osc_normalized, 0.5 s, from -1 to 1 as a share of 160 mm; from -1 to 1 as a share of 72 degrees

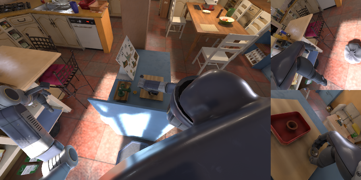R 394 -455 896, 0 0 -100, -34 -94 0, 29, tips 15 24 125, 24 67 126, 6 68 126, -10 40 66, -21 39 59. L 545 189 1209, 0 0 -100, -100 0 0, 96, tips 15 12 123, 21 -106 124, 4 -106 125, -13 -107 122, -28 -104 102. Base. Head -36 56. Camera 92 -43 1663, 46 -33 -83, -58 -81 0

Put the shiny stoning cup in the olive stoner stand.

[0.003, 0.003, 0.099, 0.000, 0.000, 0.000, 0.75, 0.006, 0.059, -0.017, -0.007, -0.028, -0.007, 0.000, -0.026, -0.012, 0.000, 0.001, -0.029, 0.003, 0.004, -0.015, 0.000, 0.000, 0.000, 0.000, 0.000, 0.000, -1.00, 0.000, 0.000, 0.000, 0.000, 0.000, 0.000, 0.000, 0.000, 0.000, 0.000, 0.000, 0.000, 0.000, 0.000, 0.000, 0.000, 0.000, 0.000, 0.000, 0.000]
